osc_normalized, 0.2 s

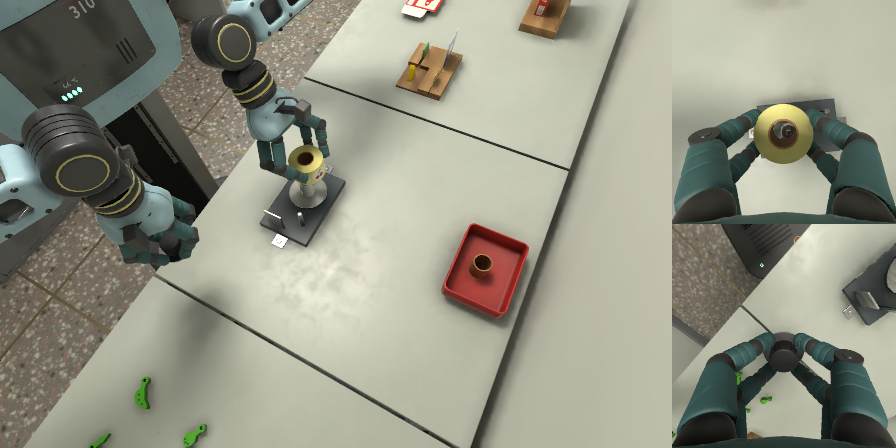R 376 -96 141, 0 0 -100, 47 88 0, 18, tips 20 -16 131, 19 18 132, -19 15 131, -19 -16 131. L 398 146 105, 43 8 -90, 16 -99 -1, 42, tips 19 28 130, 19 -30 131, -19 -29 131, -19 28 131. Base. Camera 740 -75 658, -36 28 -89, 72 69 -8

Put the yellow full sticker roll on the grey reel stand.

[0.000, 0.000, 0.000, 0.000, 0.000, 0.000, 0.95, 0.000, 0.000, 0.000, 0.000, 0.000, 0.000, 0.000, 0.000, 0.000, 0.000, 0.000, 0.000, -0.010, -0.007, -0.073, 0.000, 0.000, 0.000, 0.51, 0.000, 0.000, 0.000, 0.000, 0.000, 0.000, 0.000, 0.000, 0.000, 0.000, 0.000, 0.000, 0.000, 0.000, 0.000]
